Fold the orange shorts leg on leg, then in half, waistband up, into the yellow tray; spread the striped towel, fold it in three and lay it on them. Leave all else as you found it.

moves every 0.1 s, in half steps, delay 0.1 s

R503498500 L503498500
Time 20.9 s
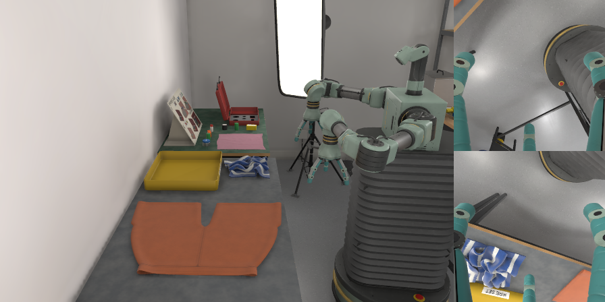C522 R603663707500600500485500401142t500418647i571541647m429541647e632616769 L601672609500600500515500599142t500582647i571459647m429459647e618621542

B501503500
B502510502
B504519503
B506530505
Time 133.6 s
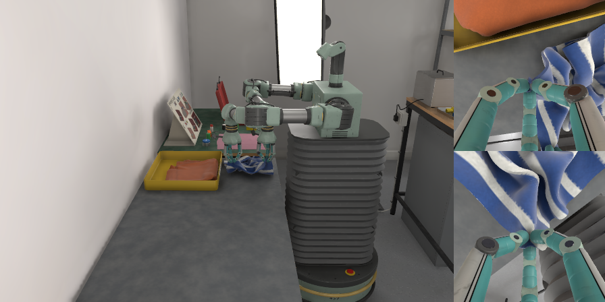C522 R547685692500600500597500525004t500491647i509505646m491506647e533612759 L504685692500600500475500597004t500512645i508496647m491496647e531612629

R509452498500492500500 L481452487500494500500
R507458499500494500500 L481458490500494500500
R507466499 L485464492m528516477
R506478498500498500500 L490476495498496501500
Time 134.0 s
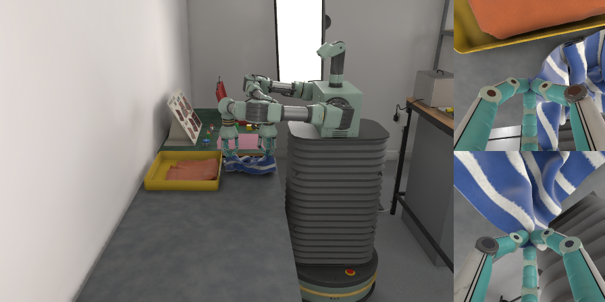C522 R548677692500600500596500529004t500491647i509505646m491505647e534606759 L501677690500600500471500596004t500512646i508497647m492496646e531607628

R504488499500498500500 Li470516476
hold
hold
hold
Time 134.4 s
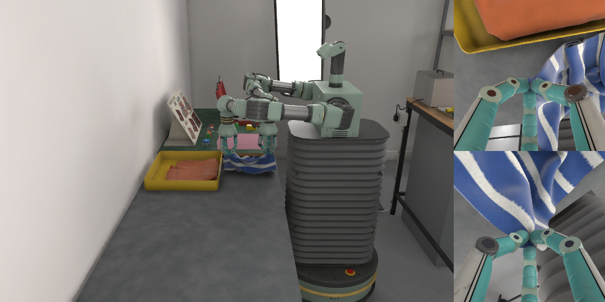C522 R548675692500600500595500530004t500491647i509505646m491505647e534604759 L500675689500600500470500595004t500512646i508497647m492496646e532605628

L503496500
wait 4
R501484504500498500500 L500484500500498500500
R501468507500494500500 L497470500500494500500
R501454510500490500500 L496454498500490500500
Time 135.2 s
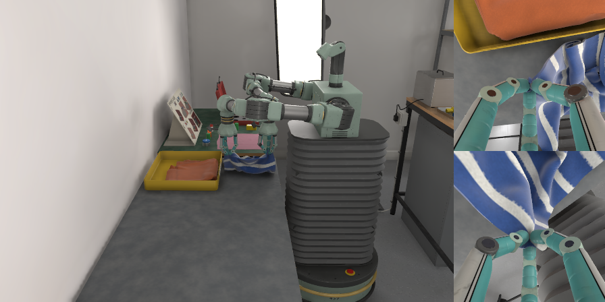C522 R548674692500600500595500530004t500491647i509505646m491505647e534604759 L499674689500600499469500595004t500512646i508497647m492496646e532605628

R502448511500490500500 L499448498500490500500
R502446514500488500500 L499444498500488500500
R500442516500488500500 L497442497500488500500
R499438517500486500500 L496438495500486500500
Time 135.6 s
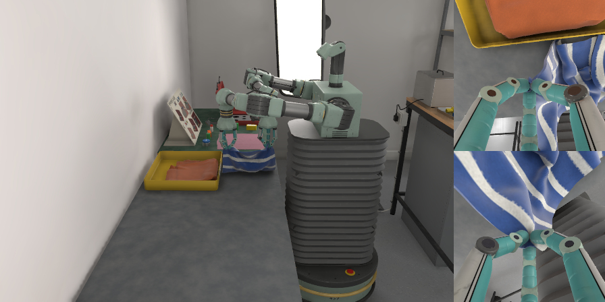C522 R548666694500600500593500536004t500491647i509505646m491505647e535598761 L499666689500600500463500593004t500512646i508497647m492496646e533600628

R497434518500486500500 L496434495500486500500
R497430521500486500500 L496430495500486500500
R496428522500484500500 L499428496500484500500
R494426524500484500500 L499426496500484500500
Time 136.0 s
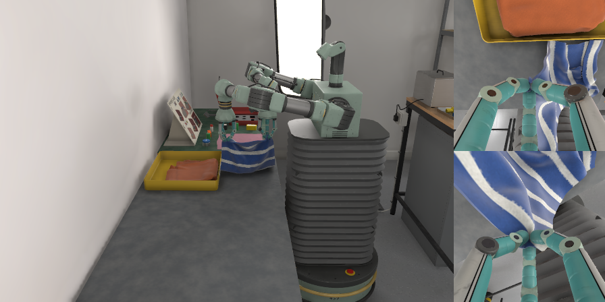C522 R547655697500600500590500544004t500491647i509505646m491505647e538591765 L498655688500600500456500590004t500512646i508497647m492495646e534593628

R493424525500482500500 L498424494500484500500
R492422528500482500500 L499422493500482500500
R491420529500480500500 L501420492500480500500
R489418530501476502500 L502418490501476502500
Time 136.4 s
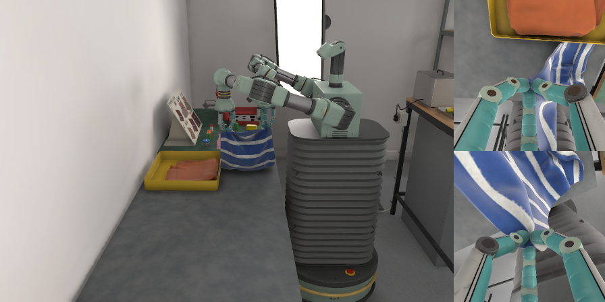C522 R546642701500600500585500553004t500491647i509505646m491505647e542582770 L497642687500600500447500585004t500512646i509497647m492495646e536586629

R486416533505470503500 L504416489503470503500
R483414538507466505500 L504414486507464505500
R477414541507462505500 L507414483507462505500
R474414543507460505500 L507412481507460505500
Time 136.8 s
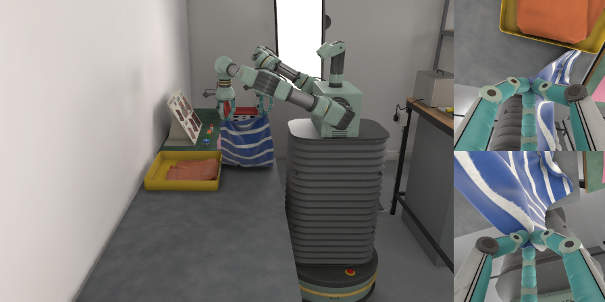C522 R543628707498600502574500567004t500491647i508505646m490505647e548572775 L497628685498600502433497574004t500512646i509498647m493495646e540578628

R470414545507460505500 L507414481505460506500
R467414547508460506500 L510416481507460505500
R464418547508460506500 L510418481507462505500
R461422544508460506500 L513422484507462505500
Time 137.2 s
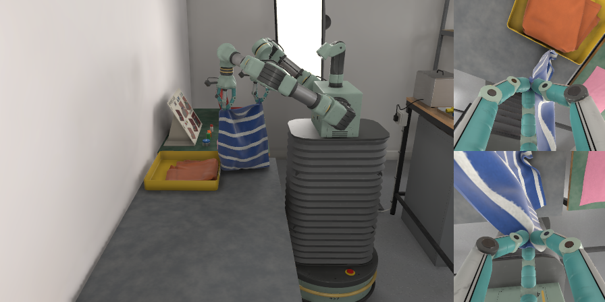C522 R537614715495600505557499582004t500491647i508506646m490504647e556563779 L498614682494600505418492556004t500512646i509498647m494495646e544571626

R462428541507460505500 L512426487505462506500
R462434538507462508500 L511434491505462506500
R462440536507462508500 L510440494507462508500
R464446531508464512500 L510446496506464510500
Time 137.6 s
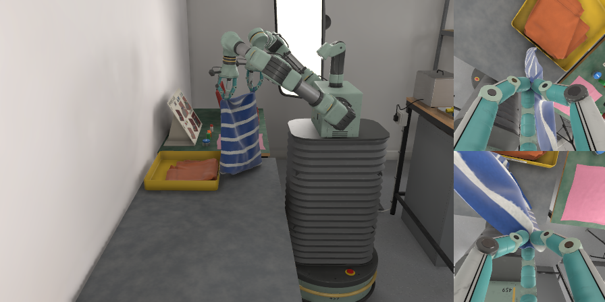C522 R530602722490599507537497593004t500491647i507506646m489504647e563556781 L499602679490599507408488536004t500512646i510499647m494494646e549565624

R464450529507466515500 L511452498506466513500
R466454524507468518500 L513454500506468516500e513490491
R464458523504470517500 L513458500504470517500
R464462523506470516500 L511460501504470517500
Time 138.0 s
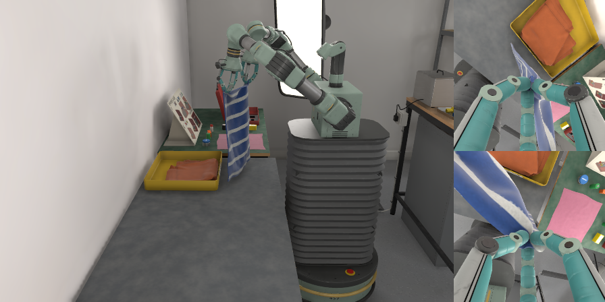C522 R523594727481598508518496598004t500490647i507506646m489503647e568552782 L501594679480598508404479516004t500512646i510499647m495494646e552562623

R463464521506472516500 L511464501506472516500
R466468519506472516500 L513468502505474515500
R468472517505474515500 L513472502505476515500
R469474516505476515500 L513474502503476513500
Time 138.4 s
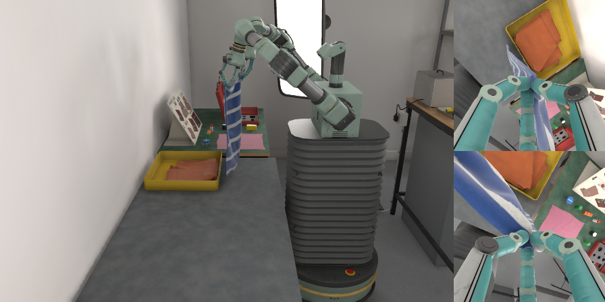C522 R516588730471595507502494600004t500490647i507506646m489503647e570551783 L502588679470595506405470500004t500512646i510499647m496494646e555560621

R471476515503478513500 L513478502503478513500
R471480512503480513500 L510480502505478512500
R472482511502480511500 L510482502504480510500
R477486510504482510500 L510486502504482510500
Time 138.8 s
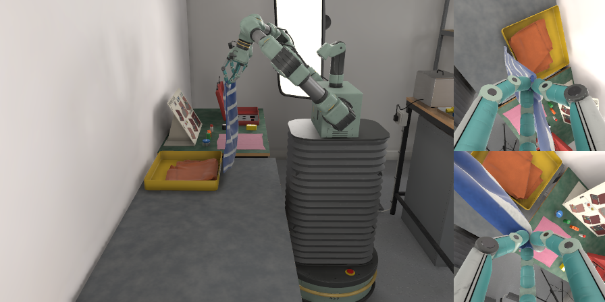C522 R510585732463593504489491599004t500490647i507506646m489503647e571551785 L503585680462593504408463487004t500512646i510500647m496494645e557557621

R480488507502484509500 L510488502502484509500
R488492505502490506500
R494494502501494504500
hold
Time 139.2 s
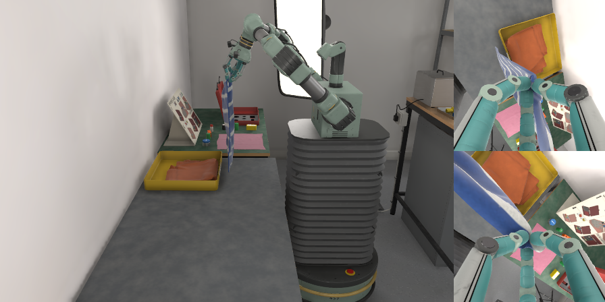C522 R506583734459591502482489598004t500490647i506506646m489502647e570552786 L504583680458591502411460479004t500512646i510500647m496494645e558556621

hold
hold
hold
hold
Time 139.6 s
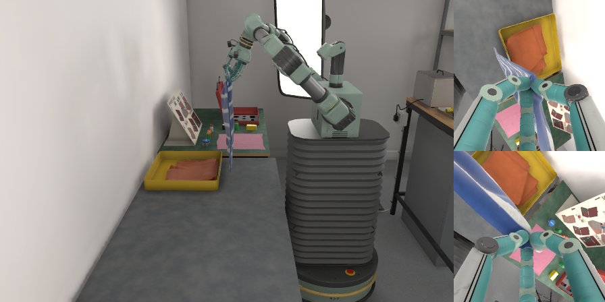C522 R506583734458591502481489598004t500490647i506506646m489502647e571552786 L504583680458591502411460478004t500512646i510500647m496494645e558556621

hold
hold
hold
hold
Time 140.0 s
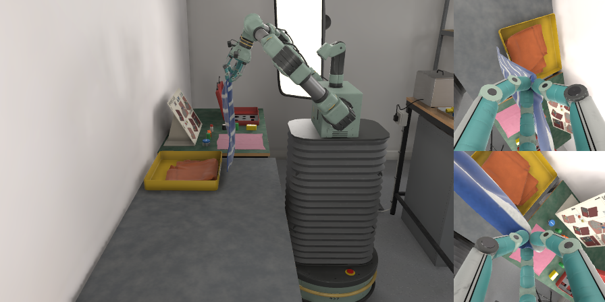C522 R506583734458591502481489598004t500490647i506506646m489502647e571552786 L504583680458591502411460479004t500512646i510500647m496494645e558556621

hold
hold
hold
hold
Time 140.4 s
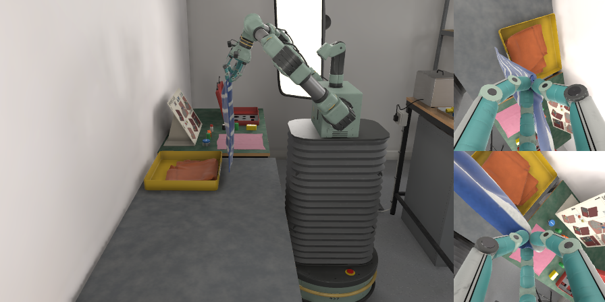C522 R506583734458591502481489598004t500490647i506506646m489502647e571552786 L504583680458591502411460479004t500512646i510500647m496494645e558556621

hold
hold
hold
hold
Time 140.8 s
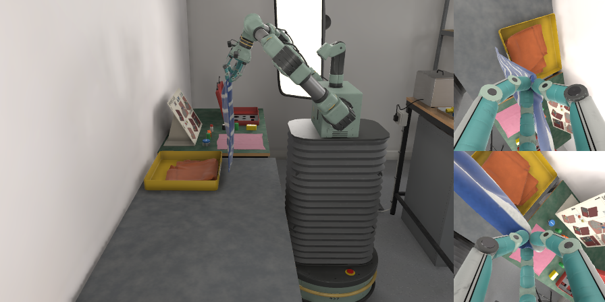C522 R506583734458591502481489598004t500490647i506506646m489502647e571552786 L504583680458591502411460479004t500512646i510500647m496494645e558556621

hold
hold
hold
hold
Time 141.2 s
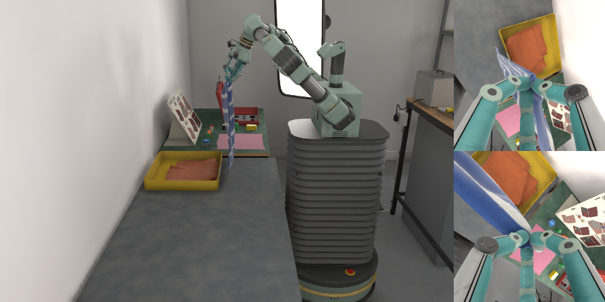C522 R506583734458591502481489598004t500490647i506506646m489502647e571552786 L504583680458591502411460479004t500512646i510500647m496494645e558556621

hold
hold
hold
hold
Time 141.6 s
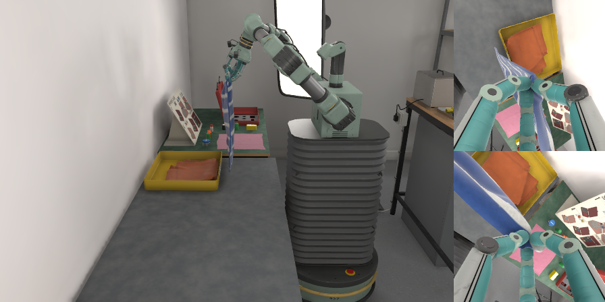C522 R506583734458591502481489598004t500490647i506506646m489502647e571552786 L504583680458591502411460479004t500512646i510500647m496494645e558556621

hold
B500504500
B500512500
B500523499
B500533499
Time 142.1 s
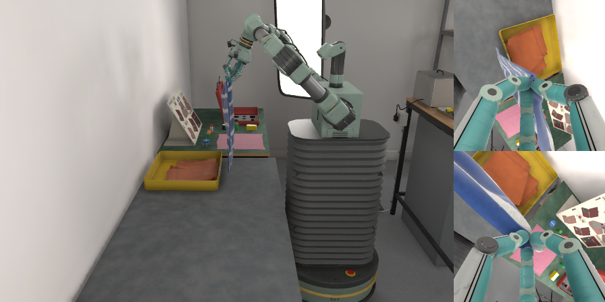C522 R506583732458591501481490598004t500490647i506506646m489502647e570552784 L504583679458591502411459479004t500512646i510500647m496494645e558556619

B500542500
B501549500
B501556500
B500562499
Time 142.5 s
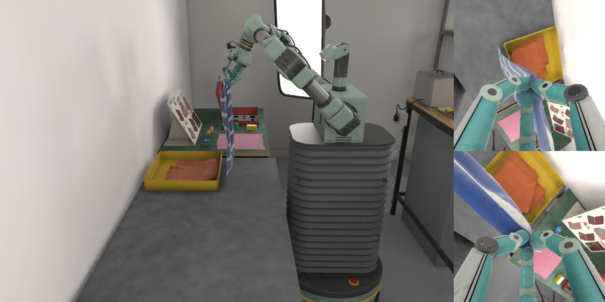C522 R505583712458591502481489598004t500490647i506506646m489502647e570552767 L503583659458591502411459479004t500512646i510500647m496494645e558556602

B500566499
L505496496 B501569499
B501571500
B500571500
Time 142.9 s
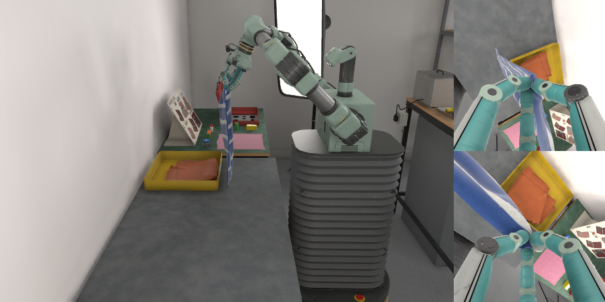C522 R504583686458591502481489598004t500490647i506506646m489502647e569552741 L502583632458591502411459479004t500512646i510500647m496494645e556556576

B500569499
B500566499
B501562499
B501556500
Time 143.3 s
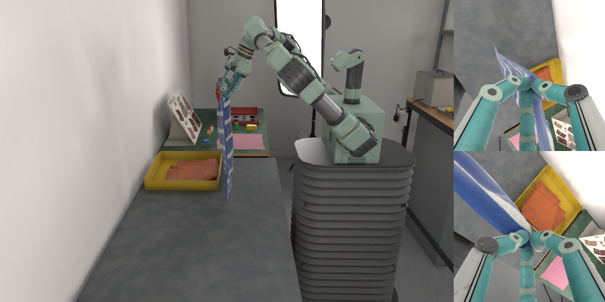C522 R503583657458591502482489598004t500490647i506506646m489503647e568552713 L500583603458591502411460479004t500512646i510500647m496494645e554556547

B500548500
B500540500
B500532500
B500522500
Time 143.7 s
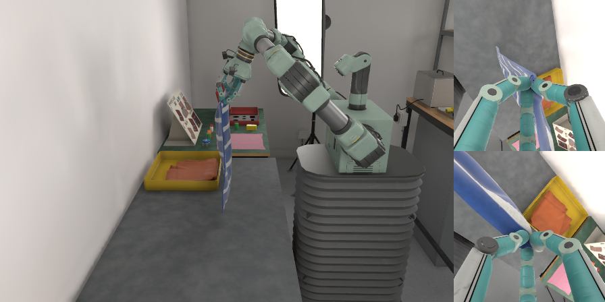C522 R502583637458591503482489598004t500490647i506506646m489503647e566552692 L499583584458591503411460479004t500512646i510500647m496494645e553556527

B500512500
hold
hold
hold
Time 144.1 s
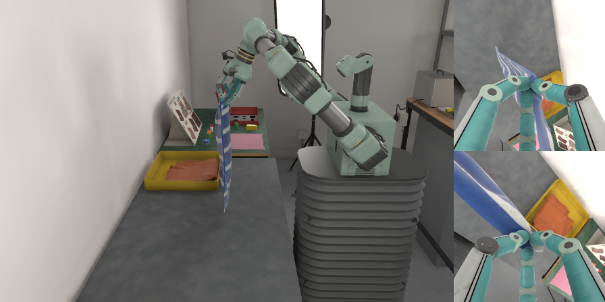C522 R501583633458591502482489598004t500490647i506506646m489503647e566552686 L499583580458591502411460479004t500512646i510500647m496494645e553556521

hold
hold
hold
hold
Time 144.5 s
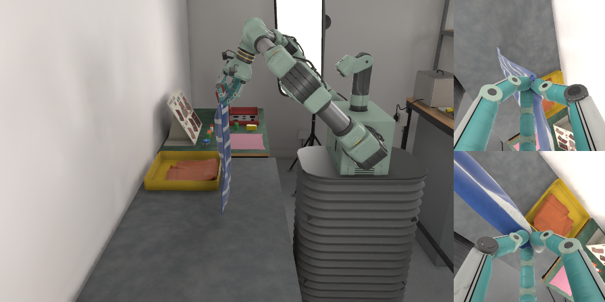C522 R501583633458591502482489598004t500490647i506506646m489503647e566552686 L499583580458591502411460479004t500512646i510500647m496494645e553556521

hold
hold
hold
L503498500
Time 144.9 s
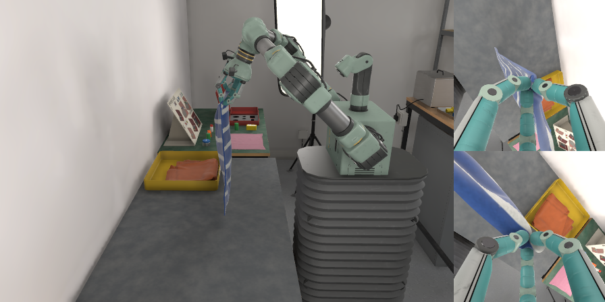C522 R501583634458591502482489598004t500490647i506506646m489503647e566552686 L499583580458591502411460479004t500512646i510500647m496494645e553556520

hold
hold
hold
hold
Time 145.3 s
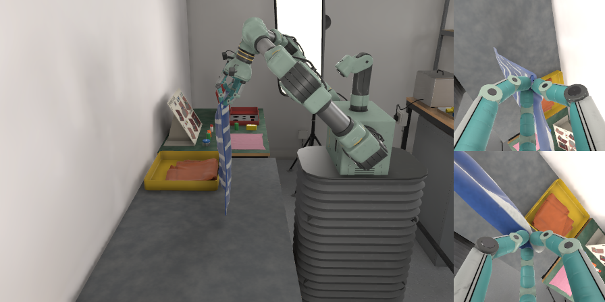C522 R501583633458591502482489598004t500490647i506506646m489503647e566552686 L499583580458591502411460479004t500512646i510500647m496494645e553556521

hold
hold
hold
hold
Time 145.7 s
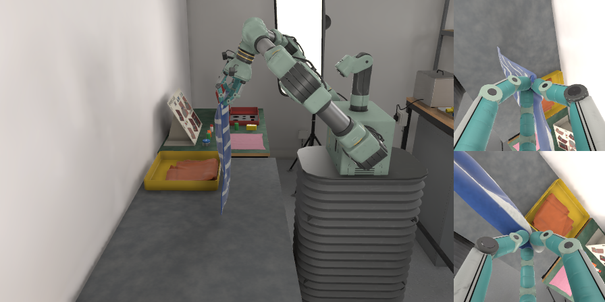C522 R501583634458591502482489598004t500490647i506506646m489503647e566552686 L499583580458591502411460479004t500512646i510500647m496494645e553556521

hold
hold
hold
hold
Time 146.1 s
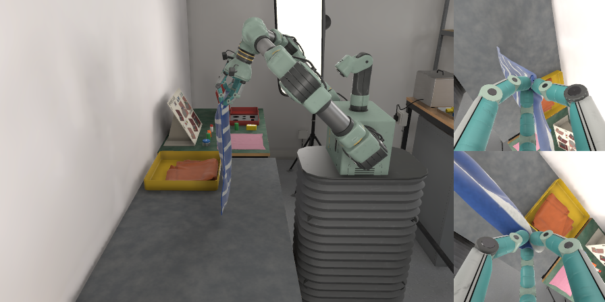C522 R501583634458591502482489598004t500490647i506506646m489503647e566552686 L499583580458591502411460479004t500512646i510500647m496494645e553556521

hold
hold
hold
hold
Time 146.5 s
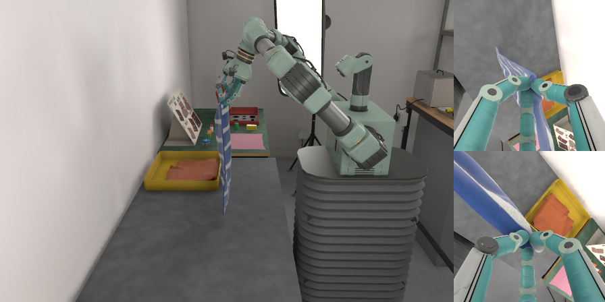C522 R501583634458591502482489598004t500490647i506506646m489503647e566552686 L499583580458591502411460479004t500512646i510500647m496494645e553556521

hold
hold
hold
hold
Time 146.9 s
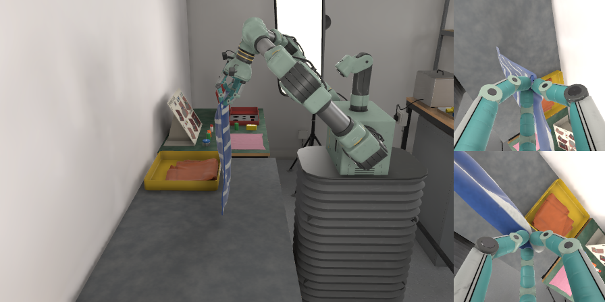C522 R501583634458591502482489598004t500490647i506506646m489503647e566552686 L499583580458591502411460479004t500512646i510500647m496494645e553556521

hold
hold
hold
hold
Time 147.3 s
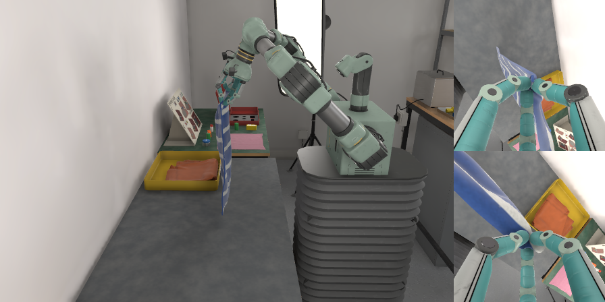C522 R501583634458591502482489598004t500490647i506506646m489503647e566552686 L499583580458591502411460479004t500512646i510500647m496494645e553556521

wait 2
R490498501501500504500 L490498498500500503500
R476498500501500507500 L477498498501500507500
R465498499501500510500 L465498496501500510500
R459500496501500510500 L461498497502500511500
R459500496502500511500 L458500497500500513500
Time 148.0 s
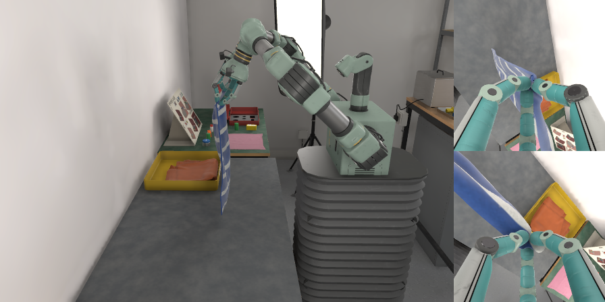C522 R497583633455589503482488598004t500490647i507506646m489503647e565552685 L495583580455589503413456479004t500512646i510500647m496494645e552557521

R458498497500500513500 L456500498500500513500
R456498498502498514500 L455498497500498513500
R453500498500498516500 L453498498500498513500
R451500498500500516500 L451500498500500516500
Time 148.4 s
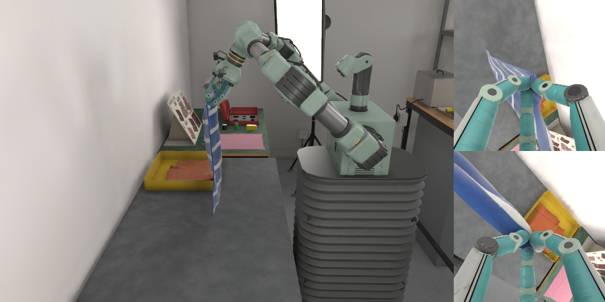C522 R489583633449586503483486598004t500490647i507506646m489503647e562554683 L486583579449586503416450479004t500512646i510500647m496494645e550559521

R448500498500500516500 L448502498500500516500
R446500496500500516500 L446502496502500517500
R445502497502498517500 L445502497502500517500
R443502499502500517500 L445502497502500517500
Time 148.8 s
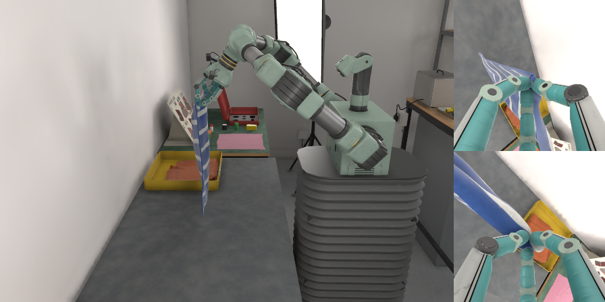C522 R479584632442581503484485598004t500490647i507506646m489503647e559556681 L477584579442581503420443478004t500512646i510500647m497494645e547561522

R442502500502500517500 L443502499502500517500
R440502501502500517500 L441502499502498517500
R439504500500498518500 L439504500500498518500m523517479
R438504501501498520500 L436504500500498518500
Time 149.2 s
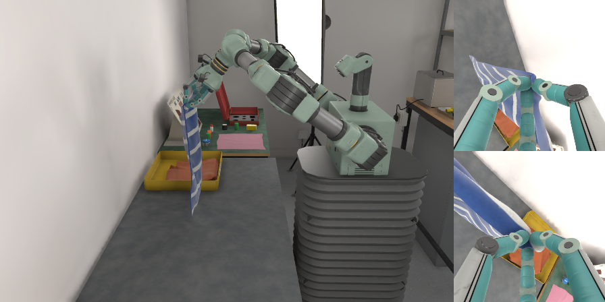C522 R469585632434575504485483597004t500490647i507506646m489503647e555560679 L466585579434575503426436478004t500512646i510500647m497494645e544565523

R435504501501500520500 L436506502501500520500
R432504504501500520500 L432506504501500520500
R429508503502500517500 L429506503500500518500
R422510504500500516500 L420510503500500516500
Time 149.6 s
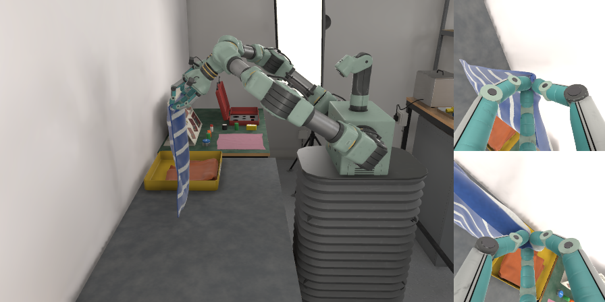C522 R456586632426568504487481597004t500490647i507506646m489503647e550564677 L454586579426567503434429477004t500512646i510500647m497494645e540569525

R415514505500500516500 L416514504500500516500
R409518505500500516500 L410518506502500517500
R409522505502500517500 L409522505502500517500
R415524505502500517500 L413524504502500517500
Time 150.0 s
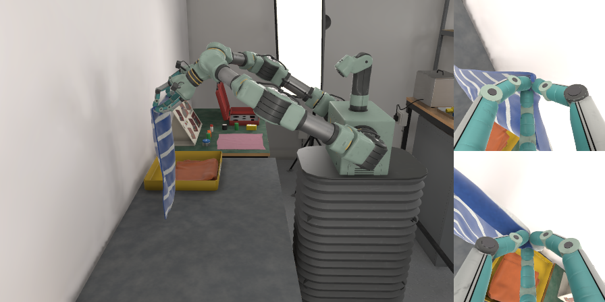C522 R441588633421561504489480597004t500490647i507506646m489503647e544570671 L439589580421561504440423477004t500512646i510500647m497494645e535575532

R425526504502500517500 L423526503500500516500
R440528504502500517500 L440528501502500517500
R460530503500498516500 L460530503500500516500
R490534501 L490534501501500510500
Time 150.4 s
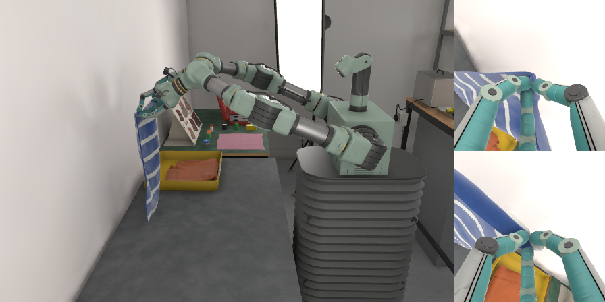C522 R428593634416554505491478597004t500490647i507506646m489503647e538578664 L425594581416554504447419477004t500512646i510500647m497494645e531583540

R518538500500500503500 L517536498500500503500
R548544498500500497500 L550542497499500496500
R570546498501500492500 L570546495501500492500
R580548497499500490500 L580550494499500490500
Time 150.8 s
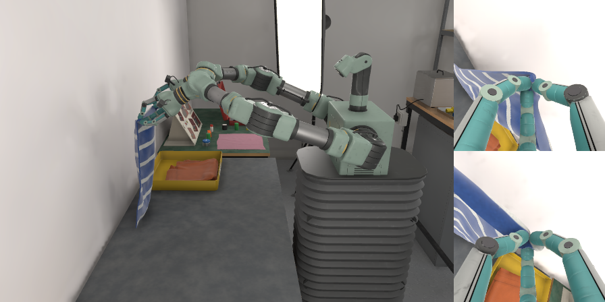C522 R430601633415552504491478597004t500490647i507505646m489503647e538581669 L428601581415553504448418477004t500512646i510500647m497494645e530586535

R580550497500500487500 L580552494501500489500
R577552497500500487500 L575552496500500487500
R574554497500500487500 L573554495500500487500
R572556498500500487500 L573554495498500486500
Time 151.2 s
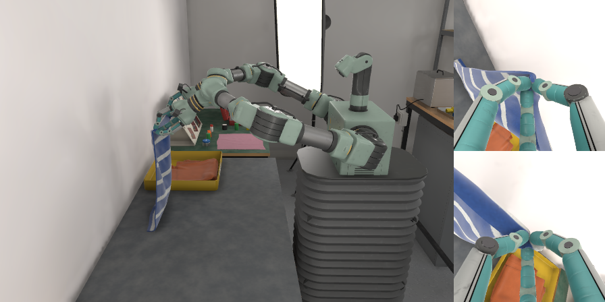C522 R443610633419558504489479597004t500490647i507506646m489503647e541579679 L441610580418558504443421477004t500512646i510500647m497494645e532587523

R574554497498500486500 L574554497498500486500
R574554497500500484500 L575554496500500484500
R575554496500500484500 L575554496500500484500
R575556498500500484500 L575556496500500484500
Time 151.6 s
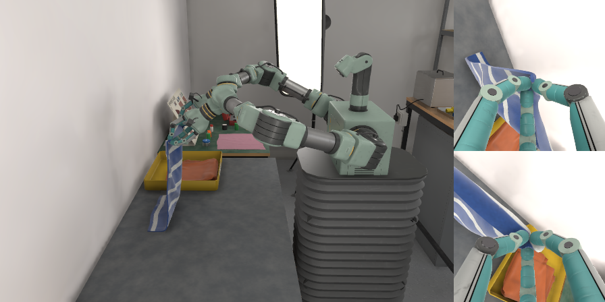C522 R456620632423564504488480597004t500490647i507506646m489503647e544579686 L453620579423564504437426477004t500512646i510500647m497494645e534588517

R574556497498500486500 L574556497498500486500
R574556497500500487500 L574556497498500486500
R574556497500500487500 L574556497498500486500
R574558497500500484500 L573556495500500484500
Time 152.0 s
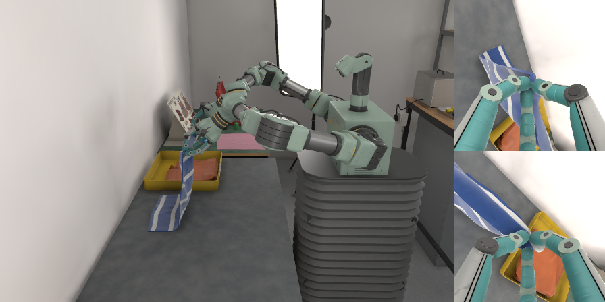C522 R468630632429570503486481597004t500490647i507506646m489503647e545580690 L466630579429570503431431478003t500512646i510500647m497494645e535589512

R571558497500500484500 L571558497500500484500
R568558496500500484500e495524512 L568558496500500484500
R568556496500500484500 L568558496500500484500
R568556496498500483500 L568556496498500483500
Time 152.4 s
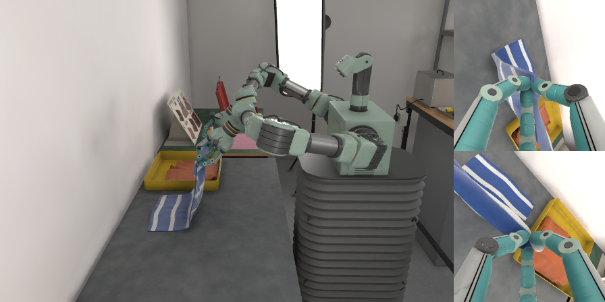C522 R480640631435576503485483597004t500490647i507506646m489503647e546582693 L478640578435576503425437478003t500512646i510500647m497494645e535592509

R567556498500500482500 L568554496498500483500
R567556498500500482500 L568556496498500483500
R567556498498500483500 L565556496498500483500
R565556496500500484500 L564556498498500483500
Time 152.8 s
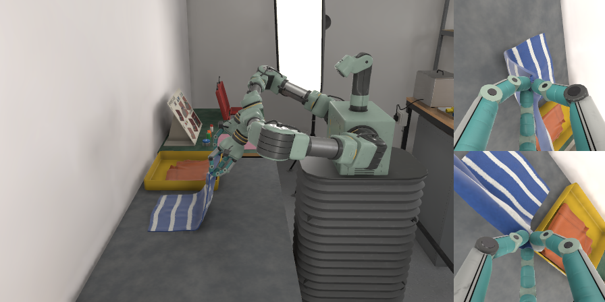C522 R492650631443582503483485597004t500490647i507505646m489503647e545585694 L489650577443582503420444478003t500512646i510500647m497494645e535595507

R564556498500500484500 L563556496498500483500
R561556497500500484500 L563554496500498484500
R561554497500500484500 L561554497500500484500
R558552497500500484500 L561554497500500484500
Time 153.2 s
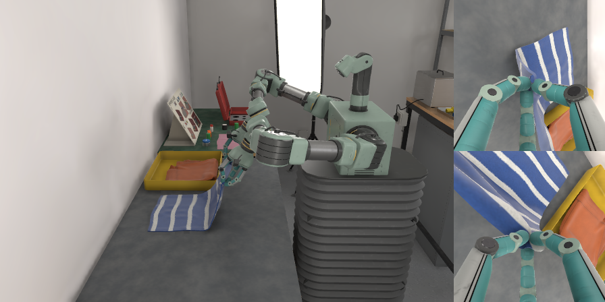C522 R502660630451587502482487597004t500490647i507505646m489503647e544589695 L500660577451587502415452478003t500512645i510500647m497494645e534600506

R558552497500500484500 L558552497500500484500
R556552497500500484500 L556552497500500484500
R556552497498500486500 L554550498500500484500
R554550498498500486500i475484478 L554550498500500484500
